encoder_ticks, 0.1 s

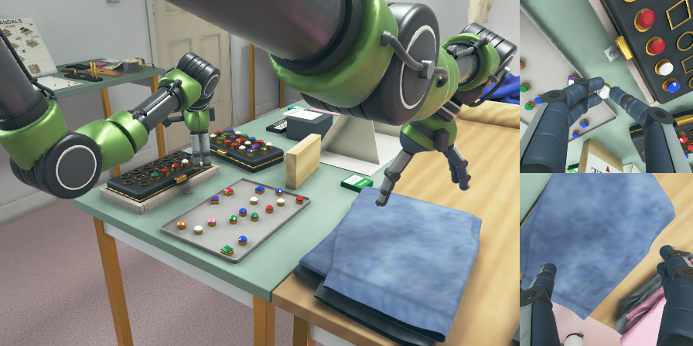R joints -13 58 32 25 -111 38, 722 -21 160, 18 6 -98, 91 -39 15, 126, tips 0 -75 146, 12 74 147, -12 74 147. L joints 22 14 94 -29 -79 -134, 539 464 88, 1 0 -100, 34 94 0, 6, tips 0 12 145, 12 -11 147, -12 -12 146. Torso joints 615. Camera 108 -409 503, 52 74 -42, 82 -57 -1
1895,2708,2409,2329,786,2481,126,0,-75,146,12,74,147,-12,74,147,2302,2207,3118,1723,1144,521,6,0,12,145,12,-11,147,-12,-12,146,615

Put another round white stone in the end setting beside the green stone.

1895,2709,2408,2328,787,2481,126,0,-75,146,12,74,147,-12,74,147,2376,2123,3228,1761,1151,444,0,0,1,140,12,-1,143,-12,-4,142,615
